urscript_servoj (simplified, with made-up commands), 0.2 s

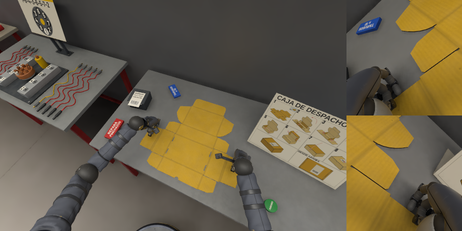R joints 55 27 -53 70 38 -68 33, 680 -200 799, -10 0 -100, 99 1 -10, 26, tips 17 19 106, 16 75 107, 6 44 74, -10 40 66, -21 39 60. L joints 46 29 -35 70 35 -70 19, 676 282 799, -10 0 -100, -100 0 10, 26, tips 16 -19 106, 16 -76 108, 6 -43 74, -10 -40 66, -21 -39 60. Torso joints 653. Base. Camera 315 -111 1702, 46 31 -83, 45 -89 -8
right: servoj([0.9524, 0.4779, -0.9308, 1.2284, 0.6655, -1.1875, 0.5829])
right: rq_move(187)
right: set_thumb([0.017, 0.019, 0.106])
right: set_index([0.016, 0.075, 0.107])
right: set_middle([0.006, 0.044, 0.074])
right: set_ring([-0.010, 0.040, 0.066])
right: set_little([-0.021, 0.039, 0.060])
left: servoj([0.8101, 0.5144, -0.6073, 1.2261, 0.6055, -1.2240, 0.3287])
left: rq_move(186)
left: set_thumb([0.016, -0.019, 0.106])
left: set_index([0.016, -0.076, 0.108])
left: set_middle([0.006, -0.043, 0.074])
left: set_ring([-0.010, -0.040, 0.066])
left: set_little([-0.021, -0.039, 0.060])
set_torso([0.653])
set_base([0.000, 0.000, 0.0000])

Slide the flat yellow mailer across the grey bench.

right: servoj([0.8937, 0.5446, -0.9224, 1.3876, 0.6496, -1.2387, 0.6475])
right: rq_move(186)
right: set_index([0.016, 0.075, 0.108])
right: set_ring([-0.010, 0.041, 0.067])
right: set_little([-0.021, 0.039, 0.059])
left: servoj([0.7333, 0.5730, -0.5886, 1.3773, 0.6081, -1.2694, 0.3808])
left: set_index([0.016, -0.075, 0.108])
left: set_little([-0.021, -0.039, 0.059])
set_base([0.000, 0.000, -0.0001])
